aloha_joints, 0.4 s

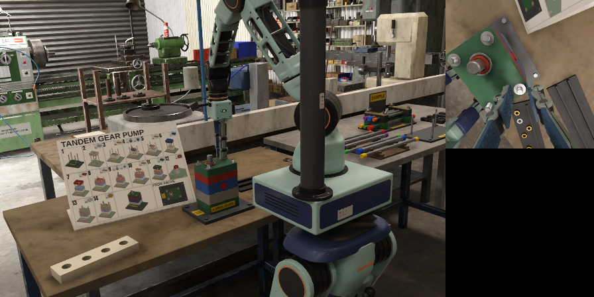R joints -34 28 -40 114 25 46 86, 465 8 187, 0 0 -100, 96 -27 0, 25. Torso joints 425. Base. Camera -723 800 608, 80 -54 -27, -57 -82 -5
[-0.594, 0.490, -0.700, 1.991, 0.430, 0.810, 1.493, 0.18, 0.425, 0.000, 0.000, 0.000]

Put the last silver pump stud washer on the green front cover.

[-0.599, 0.482, -0.706, 1.988, 0.422, 0.820, 1.499, 0.25, 0.425, 0.000, 0.000, 0.000]
